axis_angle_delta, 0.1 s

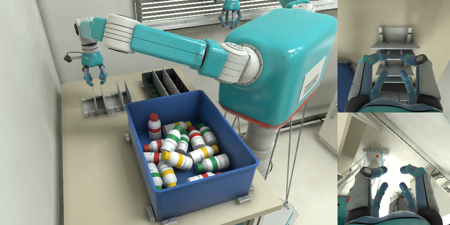R 381 -275 219, -2 -2 -100, -62 -79 3, 42, tips 0 -28 123, 27 0 123, 0 28 123, -28 0 123. L 556 417 136, -1 1 -100, 96 27 0, 42, tips 0 28 123, 28 0 123, 0 -28 123, -28 0 123. Base. Camera -313 923 693, 54 -58 -60, -74 -68 -1

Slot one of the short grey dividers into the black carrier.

right position: 0.0 0.0 0.0; gripper: 4.2; thumb: 0.0 0.0 0.0; index: 0.0 0.0 0.0; middle: 0.0 0.0 0.0; ring: 0.0 0.0 0.0
left position: 0.1 0.2 -0.3; rotation: 0.72 -0.65 0.23 0.1; gripper: 4.1; thumb: 0.0 -0.3 0.0; index: -0.3 0.0 0.0; middle: 0.0 0.2 0.1; ring: 0.2 0.0 0.1
base: 0.0 0.0 0.0
